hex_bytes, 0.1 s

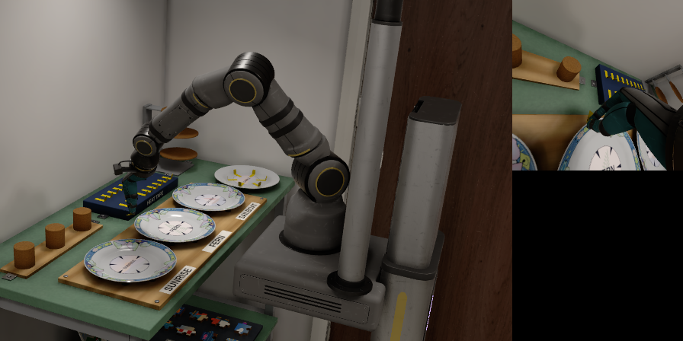R -253 668 1509, 7 99 -14, -48 15 86, 0, tips 13 34 104, 14 43 105, 5 37 59. Base. Camera 731, 3 34 94, 100 -8 0

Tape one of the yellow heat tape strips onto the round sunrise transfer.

83E6BA8337EC82F97CFEF800800800800800800800800800800800800
